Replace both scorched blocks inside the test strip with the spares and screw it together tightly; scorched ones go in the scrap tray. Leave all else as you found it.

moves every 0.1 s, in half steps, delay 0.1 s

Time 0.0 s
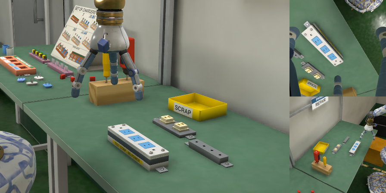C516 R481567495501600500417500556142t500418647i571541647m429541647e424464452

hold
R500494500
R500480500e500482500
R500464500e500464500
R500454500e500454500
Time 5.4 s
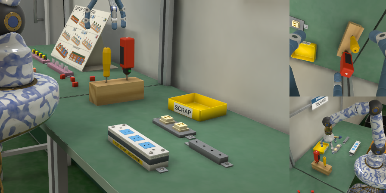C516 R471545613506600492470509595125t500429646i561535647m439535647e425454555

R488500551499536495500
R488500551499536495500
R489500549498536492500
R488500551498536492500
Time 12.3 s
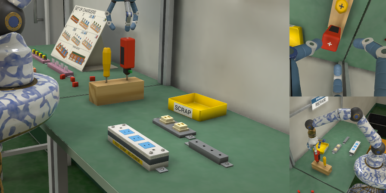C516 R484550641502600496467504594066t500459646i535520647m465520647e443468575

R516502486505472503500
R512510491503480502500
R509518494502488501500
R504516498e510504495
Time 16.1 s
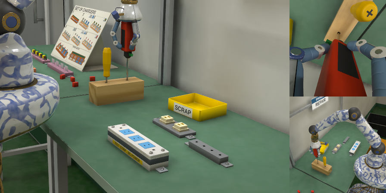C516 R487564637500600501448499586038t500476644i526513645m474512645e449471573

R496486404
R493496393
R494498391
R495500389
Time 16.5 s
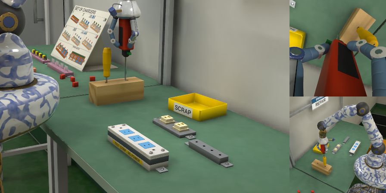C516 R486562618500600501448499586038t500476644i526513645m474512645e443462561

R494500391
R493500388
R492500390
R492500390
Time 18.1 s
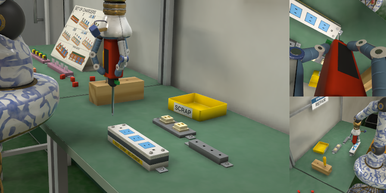C516 R481566535500600500448500586038t500476644i526513645m475512645e419451536

R501500498500500500500
hold
hold
R501508498
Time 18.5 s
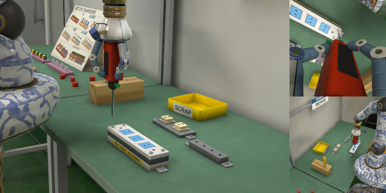C516 R481567534500600500448500586038t500476644i526513645m475512645e420451535

R502518497
R502520497
R501516498
R500510500t500522489i462483475m539484475
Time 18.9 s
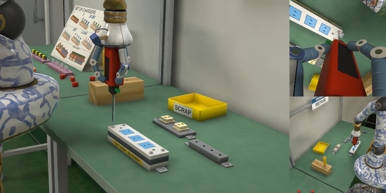C516 R482571534500600500448500586038t500476644i526513645m475512645e423451535

R500506500
R500504500
R498504499
R500506500
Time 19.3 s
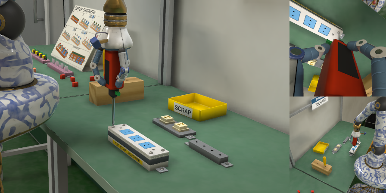C516 R482573534500600500448500586038t500476644i526513645m475513645e425452535

R500508500
R500508500
hold
hold
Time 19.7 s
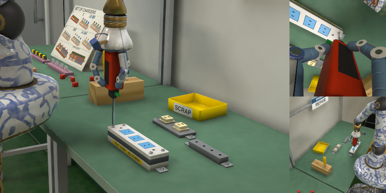C516 R482573533500600500448500586038t500476644i526514645m475513645e426452535

hold
hold
hold
hold
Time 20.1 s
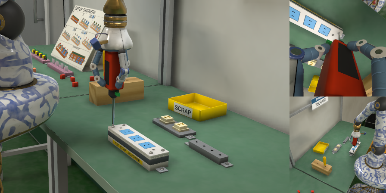C516 R482573533500600500448500586038t500476644i526513645m475513645e426452535

hold
hold
hold
Rt500521489m539484474
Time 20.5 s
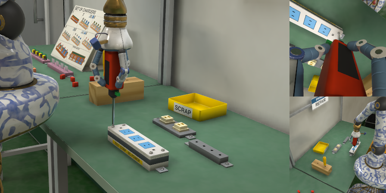C516 R482573533500600500448500586038t500476644i526513645m475513645e426452535

hold
hold
hold
hold
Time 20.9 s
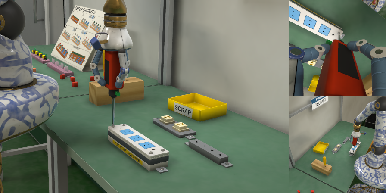C516 R482573533500600500448500586038t500476643i526513645m475513645e425452535

Rt500520490i461483475
Rt500522488i464481476m536481476
hold
hold
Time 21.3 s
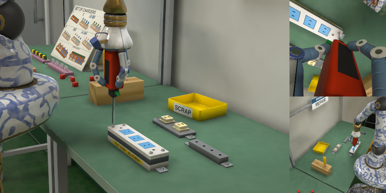C516 R482573533500600500448500586038t500476643i526513645m475512645e425452535

hold
hold
hold
hold
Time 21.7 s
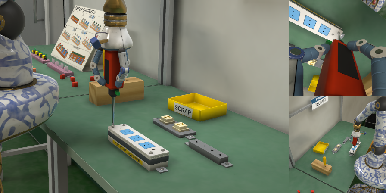C516 R482573533500600500448500586038t500476643i526513645m475512645e425452535

hold
hold
hold
hold
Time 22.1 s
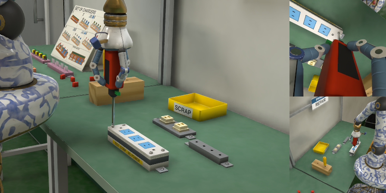C516 R482573533500600500448500586038t500476643i526513645m475512645e425452535

R500510500
R500502500
R500492500
R500482500
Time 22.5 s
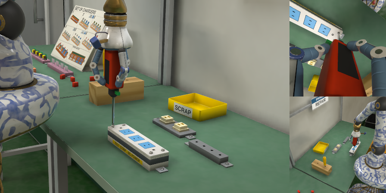C516 R482572533499600500448500586038t500476643i526513645m474512645e425452535

R503474502
R516480512
R531492521
R534502521
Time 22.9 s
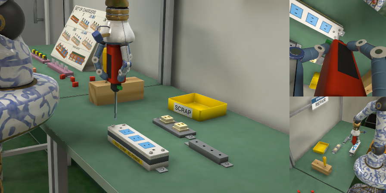C516 R484569535500600500448500586038t500476643i526513645m474512645e423451535

R527506517
R515504509
hold
hold
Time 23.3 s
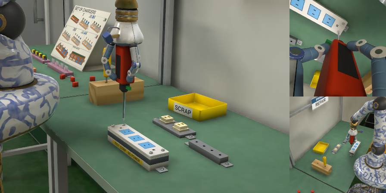C516 R489570538500600500448500586038t500476643i526513645m474512645e429452536

hold
hold
R500504500
R500510500
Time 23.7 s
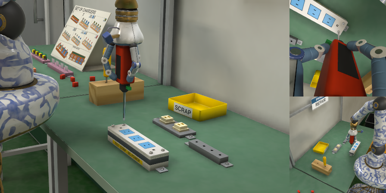C516 R489570538500600500448500586038t500476643i526513645m474512645e429452536

R500510500
R500506500
R498504499
R498506499
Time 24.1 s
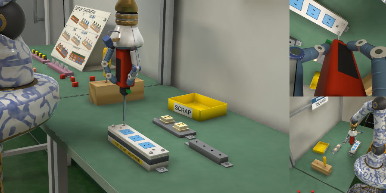C516 R489572538500600500448500586038t500476643i526513645m474512645e430453536

R500508500
R500510500
hold
hold
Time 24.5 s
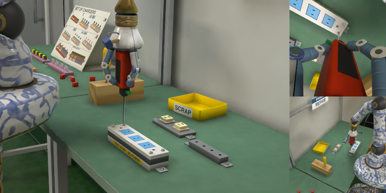C516 R489573538500600500448500586038t500476643i526513645m474512645e431453536

hold
hold
hold
hold
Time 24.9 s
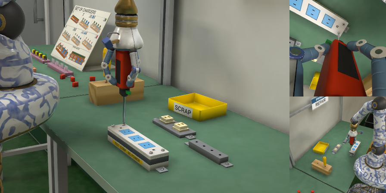C516 R489573538500600500448500586038t500476643i526513645m474512645e431453536

hold
hold
hold
hold
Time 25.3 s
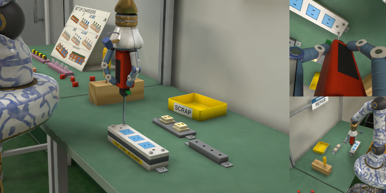C516 R489573538500600500448500586038t500476643i526513645m474512645e431453536

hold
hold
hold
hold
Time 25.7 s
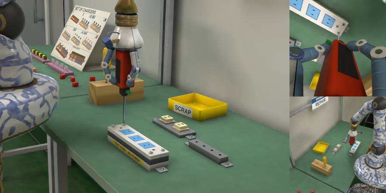C516 R489573538500600500448500586038t500476643i526513645m474512645e431453536

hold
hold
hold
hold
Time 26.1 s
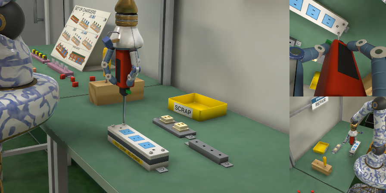C516 R489573538500600500448500586038t500476643i526513645m474512645e431453536

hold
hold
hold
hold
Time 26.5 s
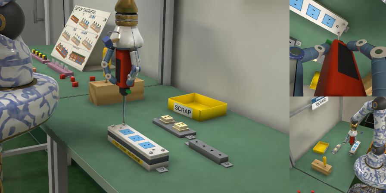C516 R489573538500600500448500586038t500476643i526513645m474512645e431453536

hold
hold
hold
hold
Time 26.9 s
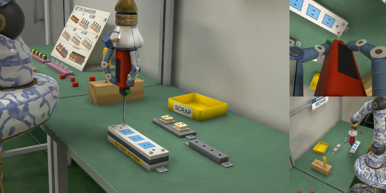C516 R489573538500600500448500586038t500476643i526513645m474512645e431453536

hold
R499504502
R499492502
R500482500
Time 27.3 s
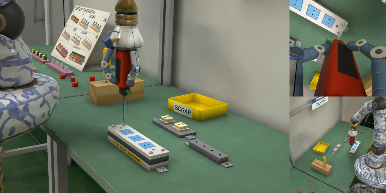C516 R489572538500600500448500586038t500476643i526513645m474512645e431453536

R503474495
R512480480
R526490462
R537496443
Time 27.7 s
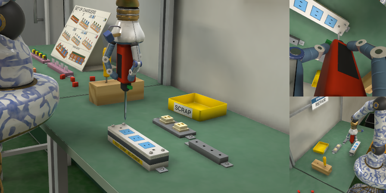C516 R490569535500600500448500586038t500476643i526513645m474512645e429452536

R545498429
R551500416
R556500412
R557498411e549522462
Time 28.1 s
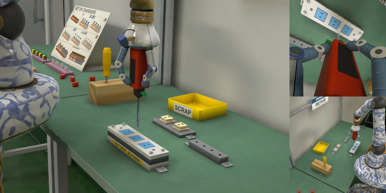C516 R500569520499600500448499586038t500476643i526513645m474512645e436455532

R556498412
R549500420499500497500
R541500433
R532502452
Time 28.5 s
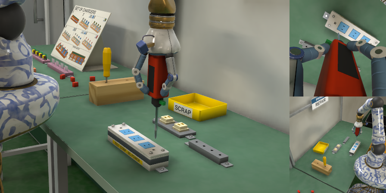C516 R511569502500600500448499586038t500476643i526513645m474512645e447460524

R523504467
R510502483
hold
R500498500
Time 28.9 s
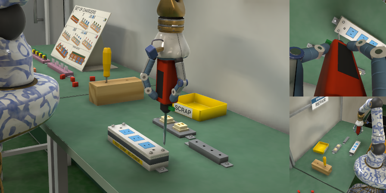C516 R515570495500600500448500585038t500476643i526513645m474512645e451463521

hold
R500498500
R495502497
R494508494
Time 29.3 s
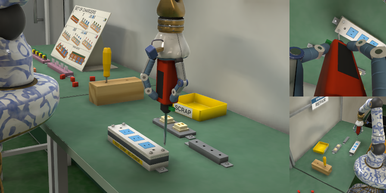C516 R515570495500600500448500586038t500476643i526513645m474512645e451463521

R496508495
R498506499
R500504500
R500504500
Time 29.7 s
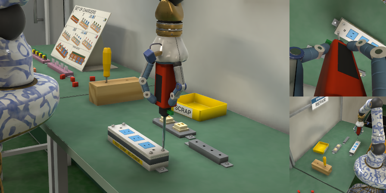C516 R514572495500600500448500586038t500476643i526513645m474512645e452464520

R500506500
R500510500
hold
hold
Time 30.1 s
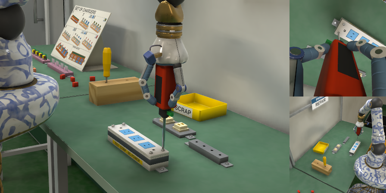C516 R514573495500600500448500586038t500476643i526513645m474512645e452464520

hold
hold
hold
hold
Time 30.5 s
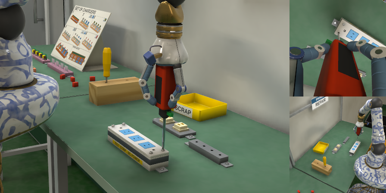C516 R514573495500600500448500586038t500476643i525513645m474511645e452464520

hold
hold
hold
hold
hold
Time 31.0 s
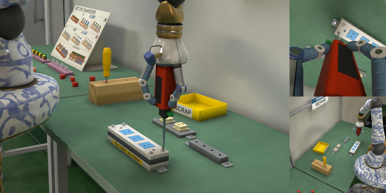C516 R514573495500600500449500586038t500476643i525513645m474511645e452464520

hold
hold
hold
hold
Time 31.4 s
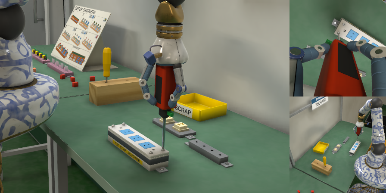C516 R514573495500600500448500586038t500476643i525513645m474512645e452464520

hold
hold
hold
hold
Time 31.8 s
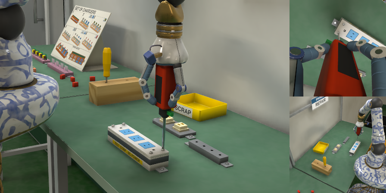C516 R514573495500600500448500586038t500476643i525513645m474512645e452464520

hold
Rt500523488i465480477m537483476
hold
hold
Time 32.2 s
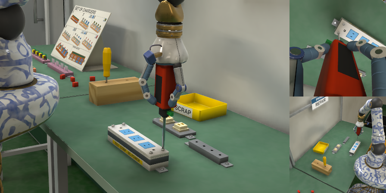C516 R514573495500600500448500586038t500476643i525513645m474512645e452464520

hold
hold
hold
hold
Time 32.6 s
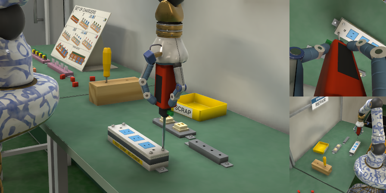C516 R514573495500600500448500586038t500476643i526513645m475512645e452464520

hold
hold
hold
hold
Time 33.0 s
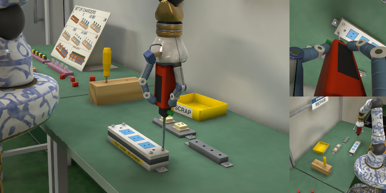C516 R514572495500600500448500586038t500476643i526513645m475512645e452464520

hold
hold
R499502502
R499492502
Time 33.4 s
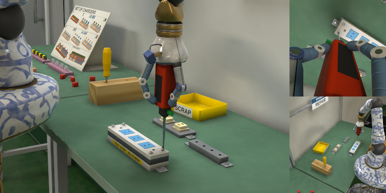C516 R514572495500600500448500586038t500476643i526513645m475512645e452464520

R500482500
R497474498i464481476m537482476
R483480490
R469492481
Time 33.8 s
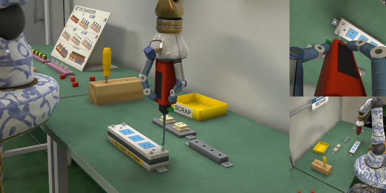C516 R514570495500600500448500586038t500476643i526512645m475512645e450463520

R466500479
R471504482
R483504490
hold
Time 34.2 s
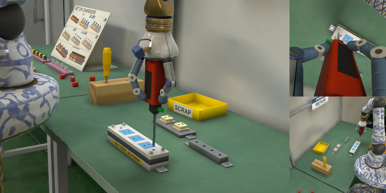C516 R508570491500600500448500586038t500476643i526512645m475512645e447461520

hold
hold
R499504502
R499508502
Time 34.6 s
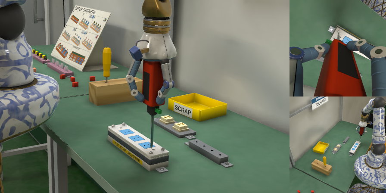C516 R507570490500600500448500586038t500476643i526512645m475512645e446461519

R499508502
R500506500
R498504499
R500506500
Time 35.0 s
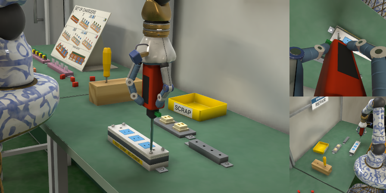C516 R507572490500600500448500586038t500476643i526512645m475512645e447461519

R500508500
R500508500
R498508499
hold
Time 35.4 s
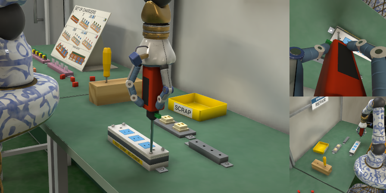C516 R507573490501600500448500586038t500476643i526513645m474512645e448462519

R500506500
hold
hold
hold
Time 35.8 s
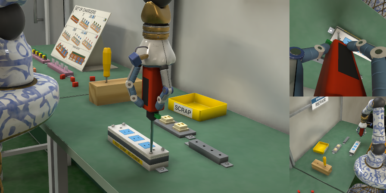C516 R507573490500600500449500586038t500476643i525513645m474511645e448462519

hold
hold
hold
hold
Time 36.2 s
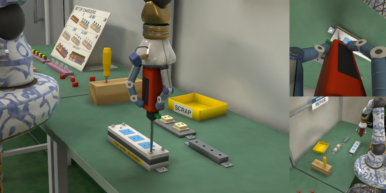C516 R507573490500600500448500586038t500476643i526513645m474512645e448462519

hold
hold
hold
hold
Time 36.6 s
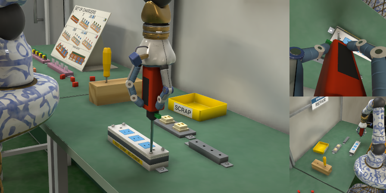C516 R507573490500600500448500586038t500476643i526513645m474512645e448462519

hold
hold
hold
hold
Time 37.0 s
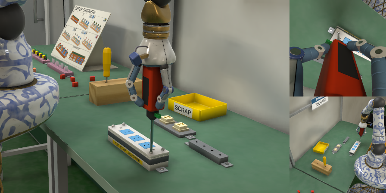C516 R507573490500600500448500586038t500476643i526513645m474512645e448462519

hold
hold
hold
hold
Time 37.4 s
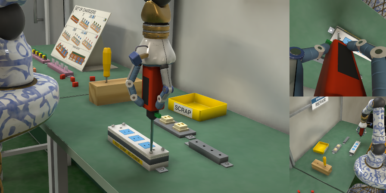C516 R507573490500600500448500586038t500476643i526513645m474512645e448462519

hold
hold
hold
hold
